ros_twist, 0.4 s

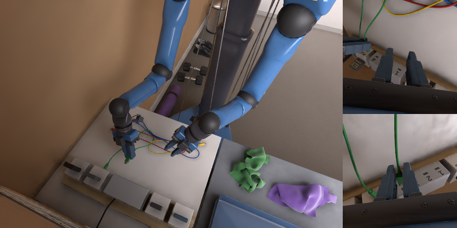R 605 -136 838, 33 32 -88, -12 95 30, 16. L 516 9 880, 37 -45 -81, 3 88 -48, 27. Base. Camera 841 174 1656, -51 -27 -82, -50 86 3

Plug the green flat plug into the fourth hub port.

right_twist: {linear: {x: 0.072, y: 0.011, z: -0.046}, angular: {x: -0.66, y: -0.08, z: 0.01}}
right_gripper: {position: 0.000}
left_twist: {linear: {x: -0.142, y: 0.178, z: 0.009}, angular: {x: 0.84, y: 0.02, z: -0.24}}
left_gripper: {position: 0.030}
cmd_vel: {linear: {x: 0.000, y: 0.000}, angular: {z: 0.000}}
